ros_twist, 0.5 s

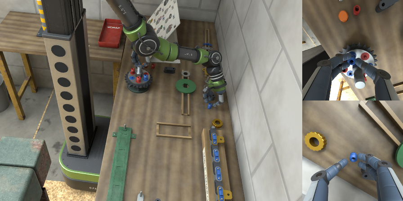R 599 -80 864, 0 0 -100, -73 68 0, 24, tips 0 -21 145, 12 20 147, -12 20 147. L 224 52 926, 0 0 -100, 89 -45 0, 9, tips 0 14 145, 12 -12 146, -12 -13 147. Base. Camera 341 -1113 1894, -2 69 -72, 99 12 8

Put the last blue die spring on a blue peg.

right_twist: {linear: {x: 0.000, y: -0.001, z: -0.010}, angular: {x: 0.00, y: 0.00, z: 0.00}}
right_gripper: {position: 0.024}
right_thumb: {thumb_x: 0.000, thumb_y: 0.000, thumb_z: 0.000}
right_index: {index_x: 0.000, index_y: 0.000, index_z: 0.000}
right_middle: {middle_x: 0.000, middle_y: 0.000, middle_z: 0.000}
left_twist: {linear: {x: 0.001, y: 0.000, z: -0.007}, angular: {x: 0.00, y: 0.00, z: 0.00}}
left_gripper: {position: 0.000}
left_thumb: {thumb_x: 0.000, thumb_y: 0.000, thumb_z: 0.000}
left_index: {index_x: 0.000, index_y: 0.000, index_z: 0.000}
left_middle: {middle_x: 0.000, middle_y: 0.000, middle_z: 0.000}
cmd_vel: {linear: {x: 0.000, y: 0.000}, angular: {z: 0.000}}
